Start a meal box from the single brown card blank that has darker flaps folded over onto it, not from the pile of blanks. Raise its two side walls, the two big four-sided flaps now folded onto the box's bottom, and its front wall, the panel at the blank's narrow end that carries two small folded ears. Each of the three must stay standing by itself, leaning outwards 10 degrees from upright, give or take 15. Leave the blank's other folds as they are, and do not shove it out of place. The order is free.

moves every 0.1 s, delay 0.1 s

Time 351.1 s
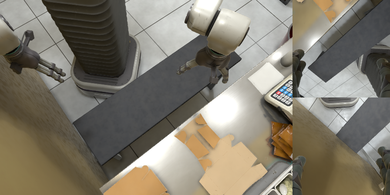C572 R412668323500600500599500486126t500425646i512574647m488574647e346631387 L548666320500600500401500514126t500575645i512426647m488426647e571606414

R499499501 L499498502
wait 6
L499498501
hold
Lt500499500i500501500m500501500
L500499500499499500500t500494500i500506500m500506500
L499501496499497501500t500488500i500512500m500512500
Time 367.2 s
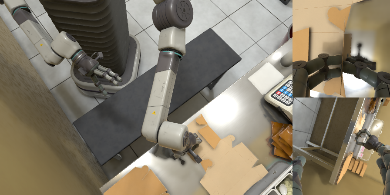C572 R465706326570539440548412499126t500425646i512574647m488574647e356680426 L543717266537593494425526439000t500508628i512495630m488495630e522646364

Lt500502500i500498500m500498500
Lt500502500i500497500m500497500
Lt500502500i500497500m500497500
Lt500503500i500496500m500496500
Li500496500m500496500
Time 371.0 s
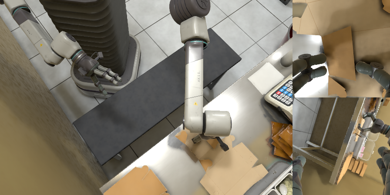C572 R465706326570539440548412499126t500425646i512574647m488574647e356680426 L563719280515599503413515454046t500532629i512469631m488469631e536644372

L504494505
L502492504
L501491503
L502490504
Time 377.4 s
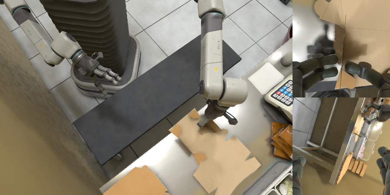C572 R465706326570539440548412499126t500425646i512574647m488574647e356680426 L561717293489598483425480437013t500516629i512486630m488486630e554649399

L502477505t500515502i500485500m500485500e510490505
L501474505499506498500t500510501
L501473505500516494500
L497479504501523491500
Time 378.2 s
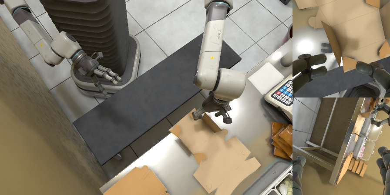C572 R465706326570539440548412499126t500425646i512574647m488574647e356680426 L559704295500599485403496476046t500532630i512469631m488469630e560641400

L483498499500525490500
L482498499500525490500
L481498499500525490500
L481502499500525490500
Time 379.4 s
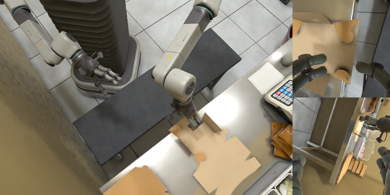C572 R465706326570539440548412499126t500425646i512574647m488574647e356680426 L541713293523593473441535573046t500532630i512469631m488469630e559641398

hold
hold
L500507500499500500500
L500516499499500501500
L500519500
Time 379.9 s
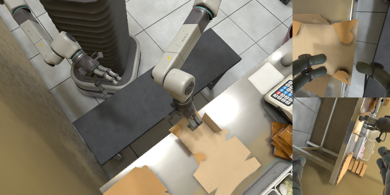C572 R465706326570539440548412499126t500425646i512574647m488574647e356680426 L541714293523593472441536572046t500532630i512469631m488469630e559641398

L500516500499500500500
L500510499498500499500
L501504498498500498500t500499500i500503500m500503500
L504500497497500497500i500502500m500502500
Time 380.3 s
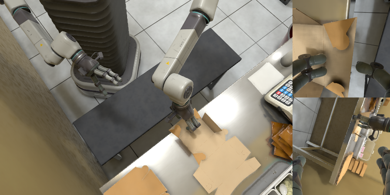C572 R465706326570539440548412499126t500425646i512574647m488574647e356680426 L541722292523593471441537572046t500532630i512469631m488469630e557645398

L504499496496500497500t500494498i500506498m500506498
L503499497498500499500t500497500i500503500m500503500
L502498497500500501500t500496499i500502500m500502500
L501496498504500503500t500492498i500505499m500505499
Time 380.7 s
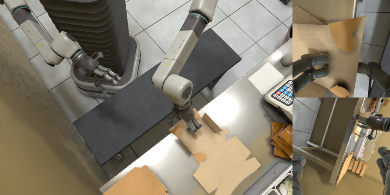C572 R465706326570539440548412499126t500425646i512574647m488574647e356680426 L543722290526591468442541571038t500528629i512473630m488474630e556645398

L500496500507500505500t500501500i500500501m500500501
L499496500507500506500t500498500i500503500m500503500
L500496500508500506500t500496499i500504499m500504499
L500496500508500506500t500496499i500504499m500503499
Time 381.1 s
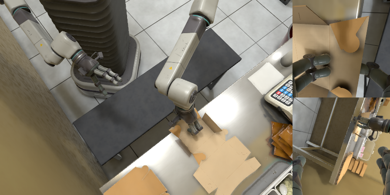C572 R465706326570539440548412499126t500425646i512574647m488574647e356680426 L543722290519595475440531574034t500526629i512475630m488476630e555645395

L500496501508500506500i500501499
L500495501507500507500t500499500i500499501m500499501
L500495500508500507500t500501500i500498501m500498501
L501495500511500508500t500502501i500497501m500497501
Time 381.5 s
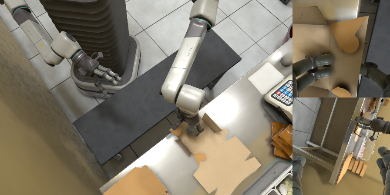C572 R465706326570539440548412499126t500425646i512574647m488574647e356680426 L543721290510599487438517576028t500523629i512478629m488478629e553644391

L500495500513500510500t500500501i500500501m500500501
L500495499510500508500
L501496498506500505500t500496500i500502500m500502500
L503497497504500503500t500496499i500503499m500503499
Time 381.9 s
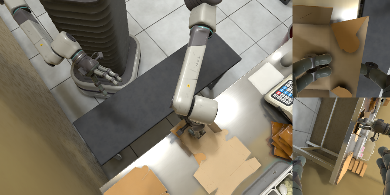C572 R465706326570539440548412499126t500425646i512574647m488574647e356680426 L543720289497600503437496578030t500524630i512477631m488477631e548644383

L505497495t500489494i500509496m500509496
L505497494t500483490i500514493m500514493
L505497494t500483490i500514493m500514493
L505497494498500498500t500488495i500511496m500510496
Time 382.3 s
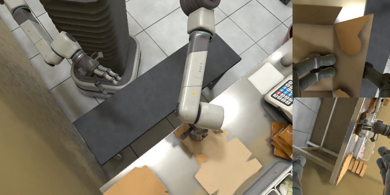C572 R465706326570539440548412499126t500425646i512574647m488574647e356680426 L545720287494600506437491577011t500513624i512485627m488485627e544643378

L505498494496500497500t500494500i500508499m500507499
L506498494494500495500t500493500i500508499m500508499
L505499494492500493500t500491498i500510497m500510497
L505499494489500491500t500490496i500511495m500512495
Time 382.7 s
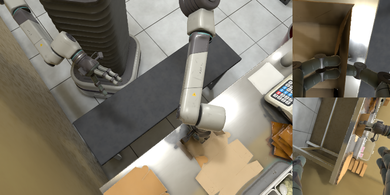C572 R465706326570539440548412499126t500425646i512574647m488574647e356680426 L548719284499600501437498578000t500506623i512491627m488491627e544643378

L505499495487500490500t500491496m500511495
L503499497490500492500t500493498i500509496m500509496
L502498498494500496500t500496499i500507497m500506497
Lt500499500i500504498m500504498
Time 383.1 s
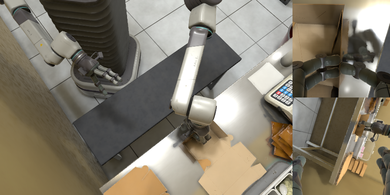C572 R465706326570539440548412499126t500425646i512574647m488574647e356680426 L550719281512598486438519576000t500505625i512492629m488492629e549644384

L500499500t500500501i500503498m500503498
Lt500501502i500501499m500501499
Lt500497499i500505497m500505497
Lt500490493i500509494m500509494
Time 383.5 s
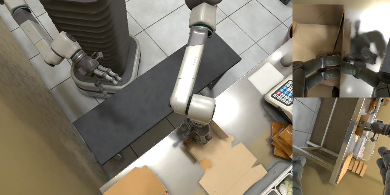C572 R465706326570539440548412499126t500425646i512574647m488574647e356680426 L551719280513598483438521576000t500507627i512492629m488492629e549644385

Lt500486489i500512492m500512492
Lm500512493
Lt500485489i500513492m500513492
L500500501
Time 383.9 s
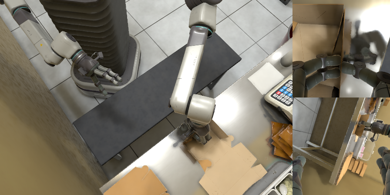C572 R465706326570539440548412499126t500425646i512574647m488574647e356680426 L551719280512598483438521576000t500506627i512493628m488493628e549644385

hold
hold
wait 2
Lt500488492i500510495m500510495
Lt500496497i500504498m500504498
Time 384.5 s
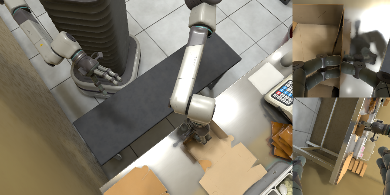C572 R465706326570539440548412499126t500425646i512574647m488574647e356680426 L551719280512598483438521576000t500506627i512493629m488493628e549644385

Lt500501500i500499500m500499500
Lt500502500
L499500501t500502500i500498500m500498500
Lt500502500i500498500m500498500
Lt500502500i500498500m500498500
Lt500502500
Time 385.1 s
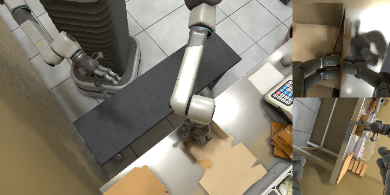C572 R466706326570539440548412499126t500425646i512574647m488574647e356680426 L551720280512598483438521576001t500509627i512490629m488490628e549644384

Lt500504501i500497501m500497501
L499493502t500510502i500492502m500492502e502495499
L498488503t500515503i500486502m500486502
L498480504t500516502i500485501m500485501
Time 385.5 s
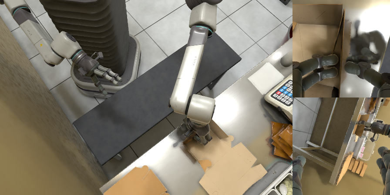C572 R465706326570539440548412499126t500425646i512574647m488574647e356680426 L550718280513598483438521576014t500516628i512485630m488485630e549644385

L496476506
L495471505
L495468506500500499500t500505500i500494500m500494500
L491468511498500498500
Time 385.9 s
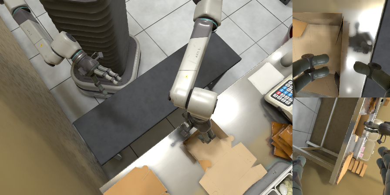C572 R465706326570539440548412499126t500425646i512574647m488574647e356680426 L549708282513598483438521576040t500529630i512472631m488472630e553640387

L488471517496500497500t500505501i500495502m500495502
L486472519496500496500t500505504i500496504m500496504
L486473518496500496500t500503503i500497503
L488476515496500497500t500503505i500496505m500496505
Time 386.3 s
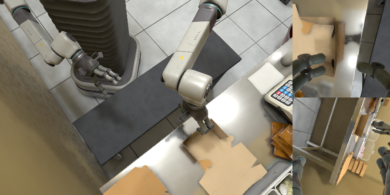C572 R465706326570539440548412499126t500425646i512574647m488574647e356680426 L544696288518596478440528575052t500535632i512466633m488466633e560635393

L490481512497500498500t500501502i500498502m500498502
L492486509498500498500t500502503i500497504m500497504
L494490506
L497493504499500499500m500499502
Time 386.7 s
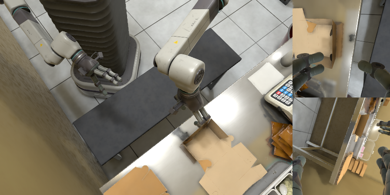C572 R465706326570539440548412499126t500425646i512574647m488574647e356680426 L540689293521594473441534573058t500537636i512462638m488462638e564631397

hold
Lt500501501
hold
hold
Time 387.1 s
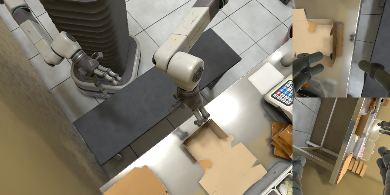C572 R465706326570539440548412499126t500425646i512574647m488574647e356680426 L540688293521594473441535573060t500539637i512462639m488462639e565631398

hold
hold
hold
hold
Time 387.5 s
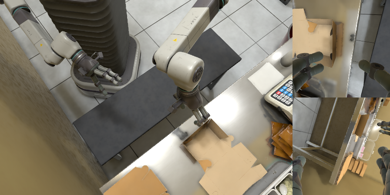C572 R465706326570539440548412499126t500425646i512574647m488574647e356680426 L540688293521594473441535573060t500539638i512462639m488462639e564631398

hold
hold
hold
hold
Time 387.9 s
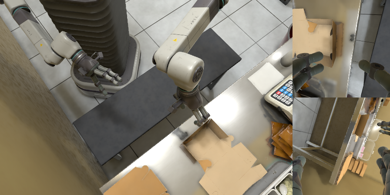C572 R465706326570539440548412499126t500425646i512574647m488574647e356680426 L540688293521594473441535573060t500539638i512462639m488462639e564631398

done
